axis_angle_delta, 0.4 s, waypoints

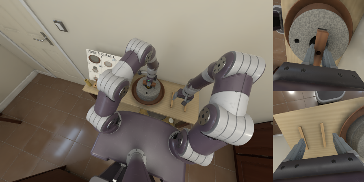R 385 -209 157, 1 0 -100, -1 100 0, 83. L 468 51 144, 0 0 -100, 100 0 0, 26. Base. Head 17 62. Camera 5 18 864, 44 14 -89, 30 -95 0

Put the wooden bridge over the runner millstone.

right position: 0.0 0.0 0.0; rotation: 0.23 0.21 -0.95 0.5
left position: 0.0 0.0 -0.2; rotation: 0.02 -0.50 0.86 0.2; gripper: 0.0
base: 0.0 0.0 0.0
